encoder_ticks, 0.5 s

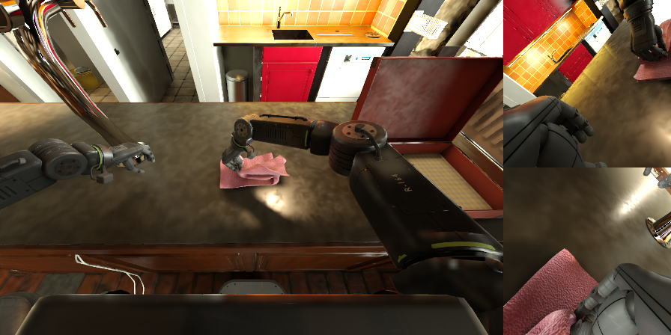R joints 82 6 -102 64 104 -56 -42, 530 65 32, 2 -23 -97, -7 97 -23, 1, tips 13 24 104, 18 38 104, 3 37 104, -11 38 103, -23 40 92. L joints 62 91 -75 120 77 -32 9, 468 343 133, 16 -7 -98, -90 41 -17, 32, tips 13 -17 105, 17 -62 105, 3 -62 105, -10 -62 102, -23 -64 92. Torso joints 853. Base. Head 0 52. Camera 129 3 556, 61 0 -79, 0 -100 0
2979,2120,890,2780,3232,1406,1570,1,13,24,104,18,38,104,3,37,104,-11,38,103,-23,40,92,2759,3089,1196,3414,2924,1683,2153,32,13,-17,105,17,-62,105,3,-62,105,-10,-62,102,-23,-64,92,853,0,0,2048,2049,2639

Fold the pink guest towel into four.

2948,2152,931,2795,3255,1441,1524,40,13,14,105,17,66,104,3,66,105,-10,62,102,-24,63,92,2759,3089,1196,3414,2925,1683,2152,32,13,-16,105,18,-62,105,3,-62,105,-10,-62,102,-24,-64,92,853,0,0,2048,2049,2639
